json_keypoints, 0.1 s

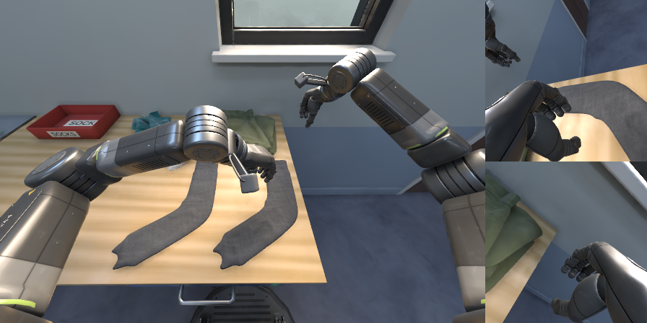R 655 -233 933, 1 0 -100, 100 0 1, 41, tips 15 19 125, 21 75 125, 4 75 125, -12 76 122, -27 77 109. L 407 -43 903, 0 0 -100, -51 86 0, 41, tips 15 -19 124, 21 -75 125, 4 -75 125, -12 -76 122, -28 -78 109. Base. Head -1 39. Camera 159 -2 1265, 66 -1 -75, -1 -100 0
{"right": {"points": [654.9, -233.6, 1053.1, 624.8, -233.3, 932.9, 686.2, -233.1, 933.2], "thumb": [15.1, 18.7, 124.6], "index": [21.0, 75.2, 125.3], "middle": [4.0, 75.1, 125.5], "ring": [-12.5, 75.5, 121.8], "little": [-27.3, 77.4, 109.3]}, "left": {"points": [406.4, -43.1, 1023.0, 391.2, -17.0, 902.9, 422.5, -69.7, 903.1], "thumb": [14.9, -18.7, 124.3], "index": [21.3, -75.1, 125.4], "middle": [3.9, -74.9, 125.2], "ring": [-12.4, -76.0, 121.7], "little": [-27.5, -77.8, 109.1]}, "base": [0.0, 0.0, 0.000], "head": [-0.010, 0.682]}

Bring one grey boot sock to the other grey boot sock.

{"right": {"points": [656.3, -234.4, 1051.5, 626.1, -234.0, 931.3, 687.7, -233.8, 931.6], "thumb": [15.2, 18.6, 124.7], "middle": [4.1, 75.3, 125.5], "ring": [-12.5, 75.6, 121.7], "little": [-27.2, 77.0, 109.2]}, "left": {"points": [407.7, -44.1, 1022.4, 392.4, -17.8, 902.3, 423.8, -70.6, 902.4], "thumb": [15.0, -18.5, 124.3], "index": [21.3, -74.5, 125.4], "middle": [3.8, -74.9, 125.2], "little": [-27.5, -78.0, 109.2]}, "base": [-3.9, 2.4, 0.000]}
